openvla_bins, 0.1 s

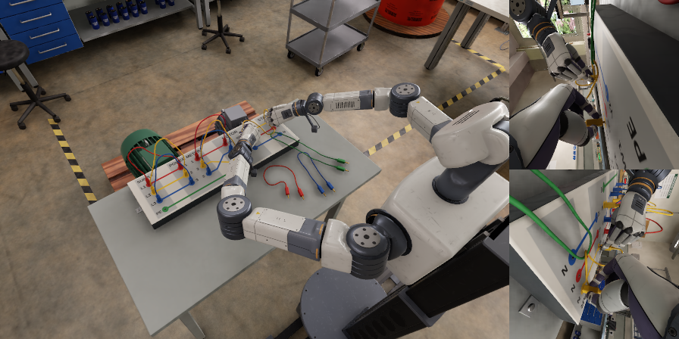R 67 -220 1371, -48 -10 87, -80 45 -39, 0, tips 14 39 124, 15 62 127, 7 44 62, -10 43 56, -22 42 51. L -44 -150 1322, -43 -30 86, -79 58 -19, 0, tips 4 -38 122, 16 -58 126, 7 -45 62, -10 -43 56, -22 -42 51. Base. Camera 1043, 2 -59 -81

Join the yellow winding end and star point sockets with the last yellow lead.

128 128 128 128 128 128 0 128 128 128 128 128 128 128 128 128 128 128 128 128 128 128 128 128 128 128 128 128 0 126 133 129 127 123 130 128 128 128 128 128 128 128 128 128 128 128 128
